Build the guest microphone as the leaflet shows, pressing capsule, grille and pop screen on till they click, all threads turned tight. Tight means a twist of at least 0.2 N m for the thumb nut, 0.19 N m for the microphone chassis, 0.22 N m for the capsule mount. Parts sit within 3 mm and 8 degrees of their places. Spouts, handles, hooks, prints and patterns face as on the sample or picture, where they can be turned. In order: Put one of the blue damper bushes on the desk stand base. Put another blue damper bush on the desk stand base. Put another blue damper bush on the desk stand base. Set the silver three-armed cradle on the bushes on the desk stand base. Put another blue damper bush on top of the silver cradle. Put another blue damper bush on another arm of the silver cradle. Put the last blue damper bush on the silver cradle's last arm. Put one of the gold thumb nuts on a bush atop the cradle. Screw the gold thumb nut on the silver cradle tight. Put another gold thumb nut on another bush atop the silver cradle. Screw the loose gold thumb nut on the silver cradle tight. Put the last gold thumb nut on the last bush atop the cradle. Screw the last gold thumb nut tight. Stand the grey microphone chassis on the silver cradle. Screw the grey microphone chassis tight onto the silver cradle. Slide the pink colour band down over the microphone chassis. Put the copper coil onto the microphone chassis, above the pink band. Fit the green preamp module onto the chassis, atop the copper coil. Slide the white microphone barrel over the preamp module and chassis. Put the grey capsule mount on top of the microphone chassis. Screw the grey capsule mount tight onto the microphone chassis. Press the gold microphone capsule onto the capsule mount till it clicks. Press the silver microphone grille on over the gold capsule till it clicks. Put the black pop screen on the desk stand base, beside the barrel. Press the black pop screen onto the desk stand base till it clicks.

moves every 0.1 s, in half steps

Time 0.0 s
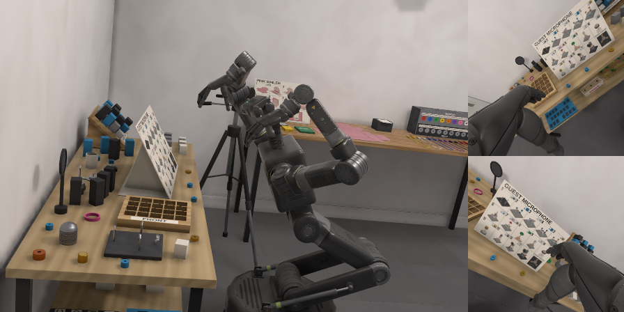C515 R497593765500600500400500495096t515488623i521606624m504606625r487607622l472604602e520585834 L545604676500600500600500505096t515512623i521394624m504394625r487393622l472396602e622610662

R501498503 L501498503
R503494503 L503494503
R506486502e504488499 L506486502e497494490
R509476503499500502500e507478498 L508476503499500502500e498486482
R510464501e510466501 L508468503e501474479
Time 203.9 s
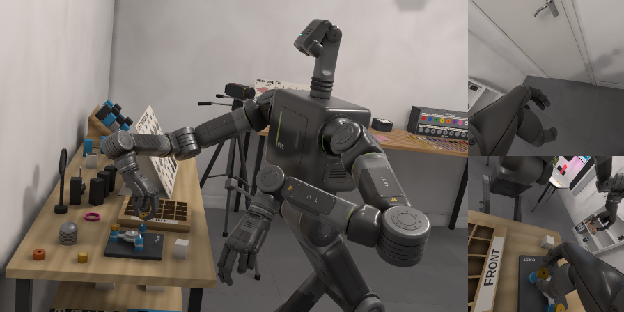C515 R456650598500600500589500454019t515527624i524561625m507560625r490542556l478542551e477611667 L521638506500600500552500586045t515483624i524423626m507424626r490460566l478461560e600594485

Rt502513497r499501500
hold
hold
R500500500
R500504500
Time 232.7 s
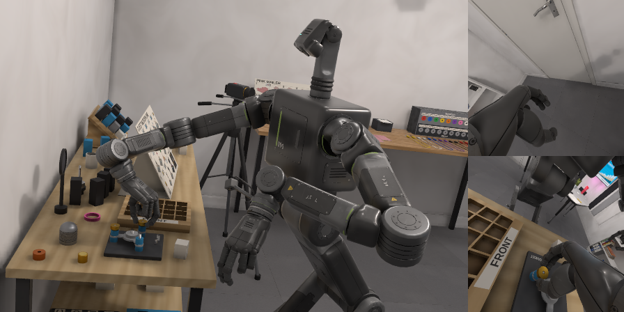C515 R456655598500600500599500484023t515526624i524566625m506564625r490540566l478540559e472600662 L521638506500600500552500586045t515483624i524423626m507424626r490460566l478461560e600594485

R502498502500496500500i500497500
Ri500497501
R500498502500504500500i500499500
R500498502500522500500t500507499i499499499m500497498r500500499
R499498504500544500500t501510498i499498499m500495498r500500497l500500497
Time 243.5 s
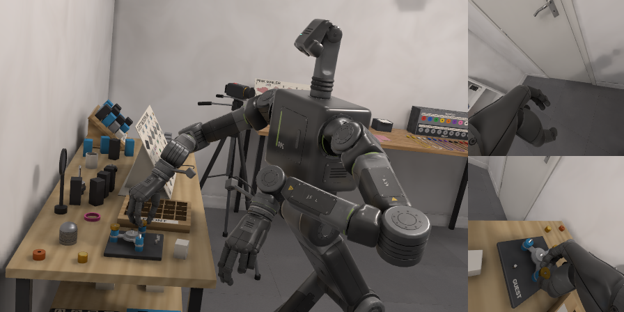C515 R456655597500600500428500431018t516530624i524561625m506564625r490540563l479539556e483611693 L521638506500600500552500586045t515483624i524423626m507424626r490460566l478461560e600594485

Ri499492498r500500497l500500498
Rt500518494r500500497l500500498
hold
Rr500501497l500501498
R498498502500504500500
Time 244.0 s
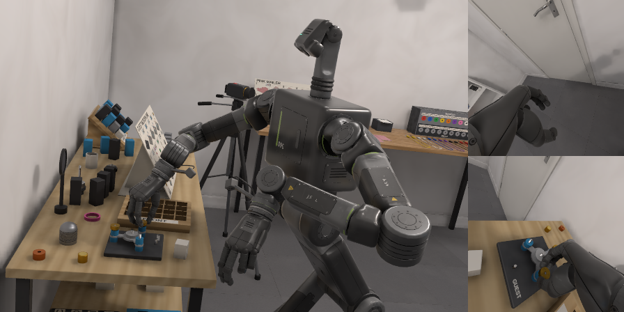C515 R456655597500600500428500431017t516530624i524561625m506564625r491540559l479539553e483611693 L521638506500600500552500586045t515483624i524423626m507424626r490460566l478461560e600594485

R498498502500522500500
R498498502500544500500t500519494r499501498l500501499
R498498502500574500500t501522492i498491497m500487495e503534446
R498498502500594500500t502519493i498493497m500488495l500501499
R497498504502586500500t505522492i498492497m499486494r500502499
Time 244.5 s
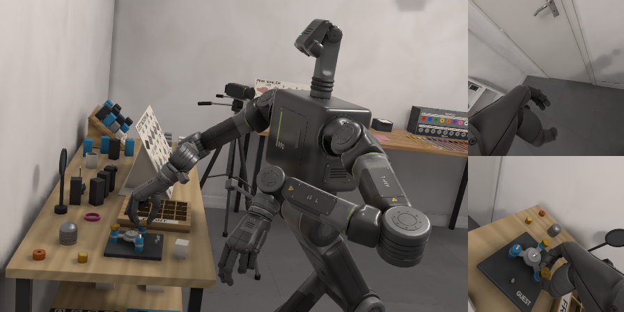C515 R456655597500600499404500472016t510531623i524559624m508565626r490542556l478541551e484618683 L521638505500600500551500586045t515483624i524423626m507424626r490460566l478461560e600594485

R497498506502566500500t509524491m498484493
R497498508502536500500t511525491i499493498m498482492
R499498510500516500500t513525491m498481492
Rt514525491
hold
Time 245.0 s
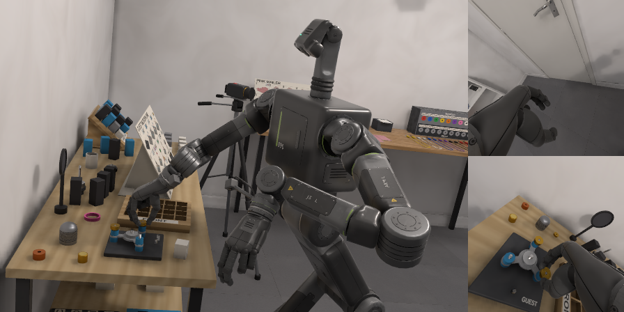C515 R456655597500600499400500502015t508531623i524557624m509566626r490543556l478541551e486622675 L521638505500600500552500586045t515483624i524423626m507424626r490460566l478461560e600594485

Rt511519494i498496498m497485494
R499496508t503507498i499499499m499495498
Rt499500500i500501500m500501500
R499494508t500499500
R499492508t500499500i500501500m500501500
R497480506t500498500i500501500m500502500
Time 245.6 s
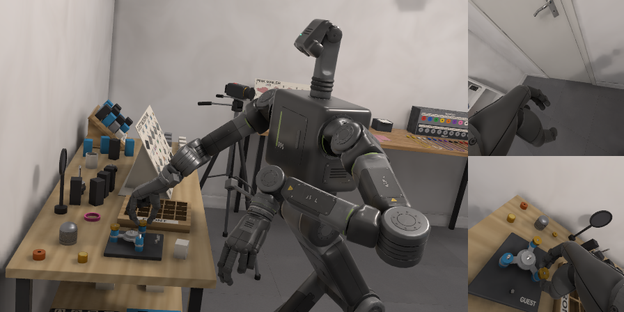C515 R456654597500600499400500503021t508528623i525561625m508568626r490543556l478541551e485621675 L521638506500600500552500586045t515483624i524423626m507424626r490460566l478461560e600594485

R489468505502498500500t501495500i500506500m500505500r500499501l500499501
R463460507502492500500t504489500i499514500m499509499r500499502l501498503e475470505
R432464509500484498500t505486501i499518501m499513499r500498506l501498505e472460516
R407478514500476498500t505484501i499519501m499515500r500499504
R397496514500470500500t503486501i500515501m499513500r500499506
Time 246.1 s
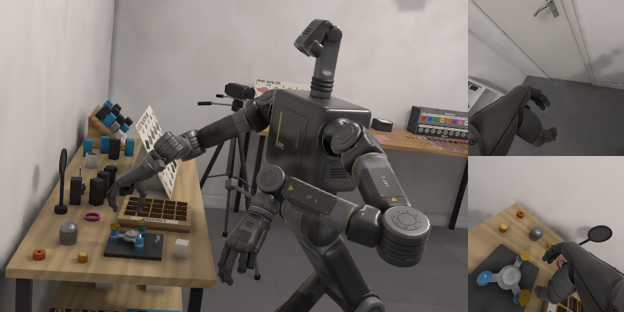C515 R441647599500600501400501490058t514511624i524583626m507585626r490541561l479539556e480614677 L521638506500600500552500586045t515483624i524423626m507424626r490460566l478461560e600594485

R393512516500468502500i500509500m499507500r500499505l500500502
R395518516498466502500r500499503
R397522516498466500500r500500502l500500502
R397522514498466500500
R401524513498466502500l500500502
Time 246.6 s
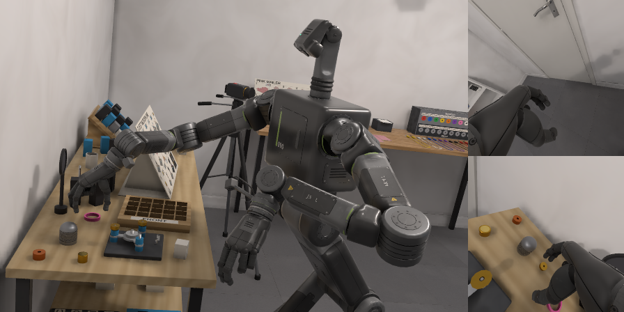C515 R414652603501600501408501462070t514504625i524589626m507590626r490540566l478539558e477608680 L521638506500600500552500586045t515483624i524423626m507424626r490460566l478461560e600594485

R414526512498468502500
R440530510500472502500
R469532504500480502500
R492528501500488502500e501500496
R500520502
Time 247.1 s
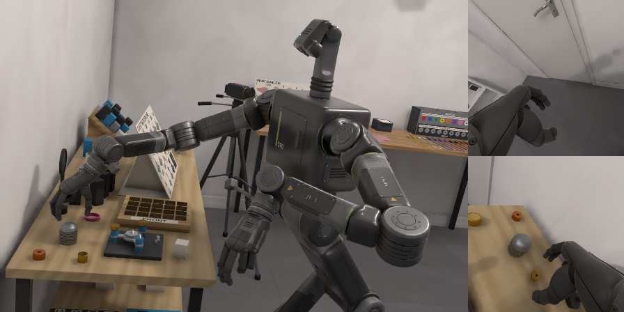C515 R403659604501600501416501446070t514504625i524589626m507590626r490540566l478539559e475606676 L520638506500600500552500586045t515483624i524423626m507424626r490460566l478461560e600594485

R502508502
hold
hold
hold
R502510500t501504500i500496500m500494500
R504522501t501509500i500491500m500489500
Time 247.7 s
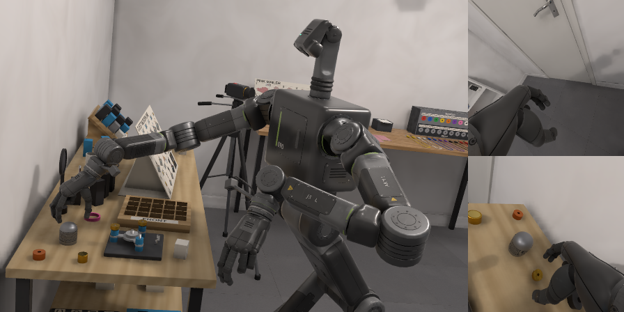C515 R403662604500600501416500445065t515507625i524587626m506586626r490540566l478539559e475607675 L521638506500600500552500586045t515483624i524423626m507424626r490460566l478461560e600594485

R504528501t500510500i500490500m500488500
R502526502t500510500i500489500m500488500
R502520502t500510500i500488500m500487500
R500514502t500509500i500487500m500487500
R500504502t500510500i500486500m500488500
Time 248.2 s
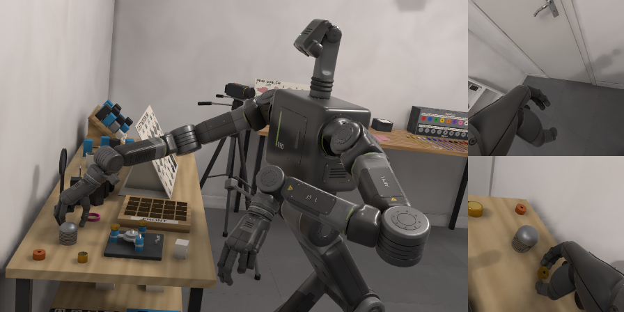C515 R403667604500600501416500445029t515522625i524567626m507565626r490540566l478539559e476609674 L521638506500600500552500586045t515483624i524423626m507424626r490460566l478461560e600594485

Rt500511499i500493499m500494499
R502498502t500502499
Rt500505498i499497499m500496498r500500499l501500499
Rt501509497i499494498m499493497r500500497l501500497
Rt501512497i499493498m499493497
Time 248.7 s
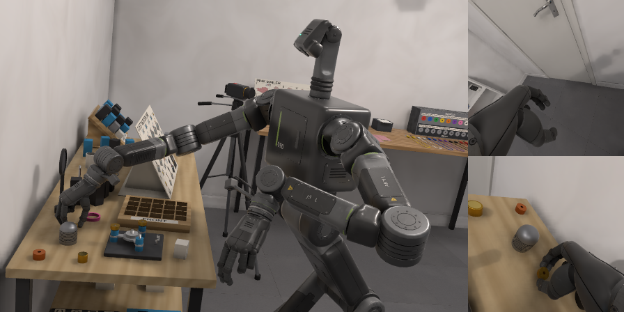C515 R403668604500600501416500445020t515527624i524561625m506561625r490540564l479539557e477609674 L521638506500600500552500586045t515483624i524423626m507424626r490460566l478461560e600594485

Rr500500497l501500497
Rm500495498r500500497
Rr500500497l501501498
Rr500500497l500500498
hold
Rr500501497l500500498
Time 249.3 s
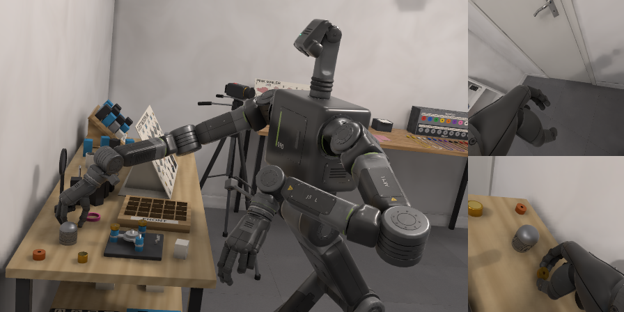C515 R403668604500600501416500445019t515527624i524561625m506560625r490540560l479539554e477609674 L521638506500600500552500586045t515483624i524423626m507424626r490460566l478461560e600594485

R502494500500498500500
R504478501498484500500
R508458497498468502500t500512497r499501498l500501499
R526436489500448502500
R549426479500432500500
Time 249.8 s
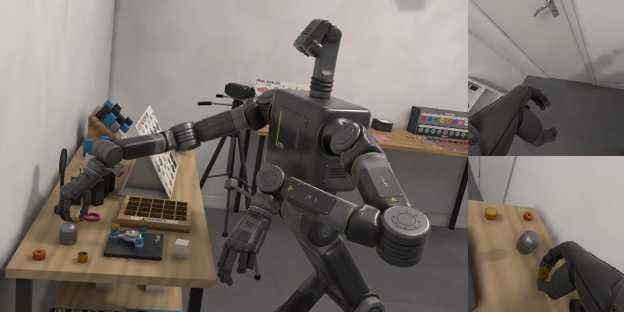C515 R404662603499600500425499433019t515527624i524561625m506560625r490541557l479540552e475606677 L520638506500600500552500586045t515483624i524423626m507424626r490460566l478461560e600594485

R567424467500424500500r500502499l500501499
R580430461500420498500
R587438457500420498500
R591442456500420498500
R591448456500422500500
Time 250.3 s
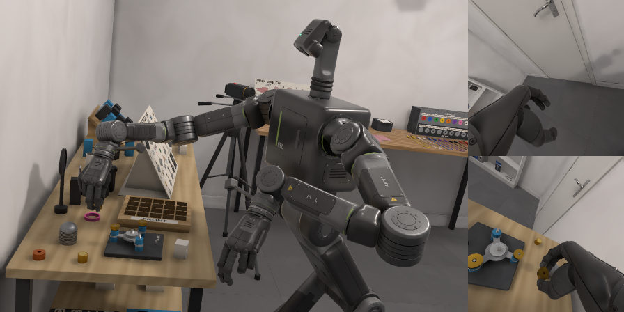C515 R425644593499600500491500400019t515527624i524561625m506560625r490543556l478541551e473601677 L521638506500600500552500586045t515483624i524423626m507424626r490460566l478461560e600594485

R593450454498422498500e487480462
R593456454500422498500
R595460453500422498500
R598474451500422498500
R595492455500422498500
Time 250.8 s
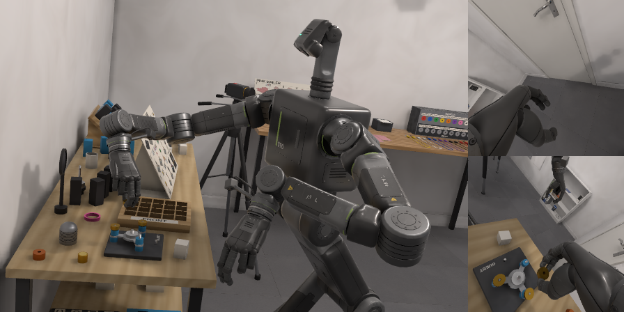C515 R449634580500600500557500418019t515527624i524561625m506560625r490543556l478541551e470597664 L521638506500600500552500586045t515483624i524423626m507424626r490460566l478461560e600594485

R567534469500424500500
R534568485500426500500
R512574498500438498500
R504556503500454500500
R501536504500476500500
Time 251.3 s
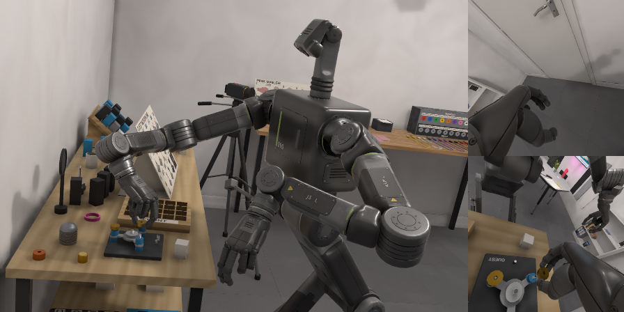C515 R458647576500600500593499463019t515527624i524561625m506560625r490543556l478541551e473599646 L521638505500600500552500586045t515483624i524423626m507424626r490460566l478461560e600594485

R502522502
R502510502500498500500
R500502502
hold
hold
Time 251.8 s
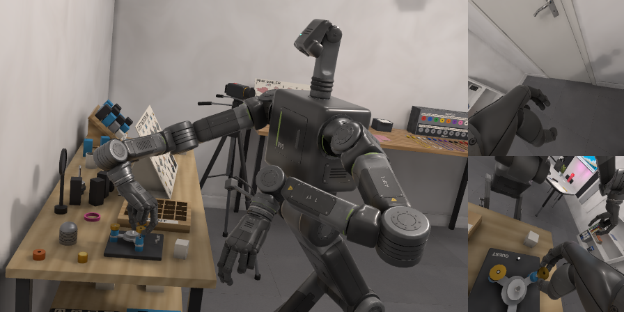C515 R458650576501600500594500467019t515527624i524561625m506560625r490543556l478541551e474600644 L521638506500600500552500586045t515483624i524423626m507424626r490460566l478461560e600594485

R499500504
R497502506
R497508506
R499512504
R501510504
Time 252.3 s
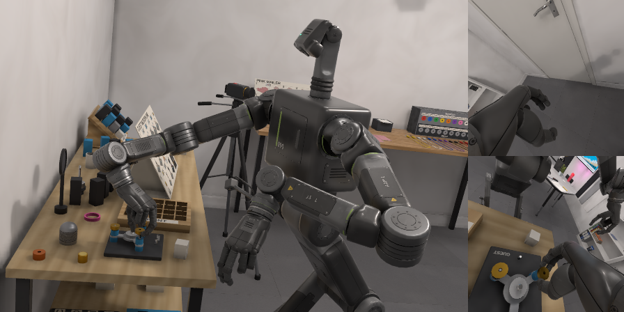C515 R457652576501600500594499467019t515527624i524561625m506560624r490543556l478541551e474600644 L521638506500600500552500586045t515483624i524423626m507424626r490460566l478461560e600594485

hold
hold
R502502502
R502500502
R500500502
R500500500
